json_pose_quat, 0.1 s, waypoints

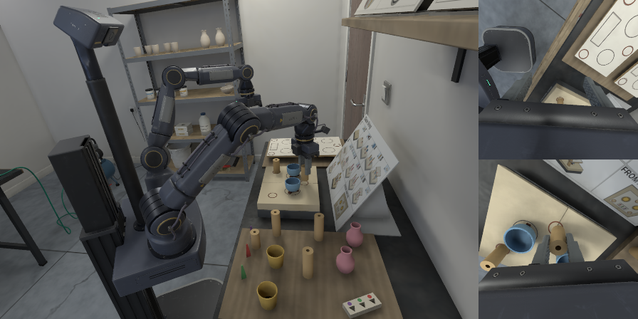R 594 -100 127, 0 0 -100, 8 -100 0, 26. L 522 260 236, 0 -10 -99, 100 -5 0, 90. Base. Camera 130 -880 644, 23 86 -45, 94 -32 -12
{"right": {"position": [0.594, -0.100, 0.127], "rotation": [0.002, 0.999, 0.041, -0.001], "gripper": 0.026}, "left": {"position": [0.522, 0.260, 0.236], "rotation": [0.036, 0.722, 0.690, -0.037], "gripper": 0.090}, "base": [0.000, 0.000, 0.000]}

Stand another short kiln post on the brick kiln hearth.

{"right": {"position": [0.594, -0.095, 0.127], "rotation": [0.001, 0.999, 0.042, 0.001], "gripper": 0.017}, "left": {"rotation": [0.038, 0.720, 0.692, -0.036]}, "base": [0.001, -0.001, 0.001]}
